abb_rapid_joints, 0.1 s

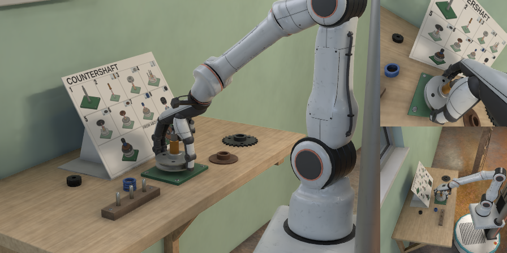R joints 24 -9 135 -17 19 12, 500 -182 44, 1 1 -100, 87 -50 1, 106, tips 21 3 177, 34 129 178, 9 130 178, -14 61 79, -32 60 72. Torso joints 392. Base. Camera -124 1343 652, 34 -89 -30, -94 -35 -2
MoveAbsJ [23.6,-8.6,135.3,-16.6,18.9,12.2], vmax, fine, tool0;
g_MoveTo 105.7;
Set_thumb [21.2,2.5,176.7];
Set_index [34.0,129.3,178.1];
Set_middle [8.8,129.7,178.1];
Set_ring [-13.7,60.5,79.3];
Set_little [-32.5,59.7,72.1];
Set_torso [392.2];
Set_base [0.0,0.0,0.0];

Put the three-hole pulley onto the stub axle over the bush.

MoveAbsJ [23.5,-8.5,135.6,-16.9,18.6,12.6], vmax, fine, tool0;
g_MoveTo 120.5;
Set_thumb [21.3,-4.2,176.7];
Set_index [34.0,138.4,178.1];
Set_middle [8.8,139.2,178.1];
Set_ring [-14.3,59.5,83.8];
Set_little [-30.9,58.2,75.6];
